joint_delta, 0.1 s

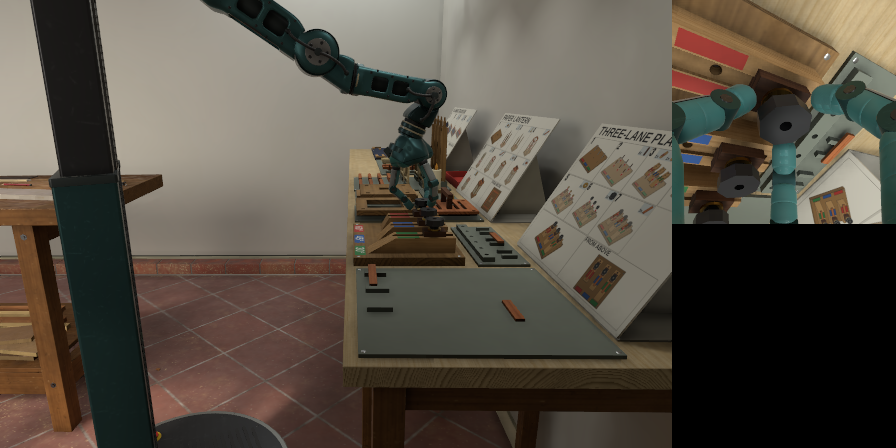R joints 16 48 31 4 -103 10, 581 -144 81, 24 -11 -96, 87 -42 27, 43, tips 0 -30 152, 26 15 152, -26 15 152. Torso joints 841. Base. Camera -26 -1055 321, 38 89 -26, 92 -39 -1

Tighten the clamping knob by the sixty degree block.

R496508482387513234499t500501500i500500500m500500500 B500500500
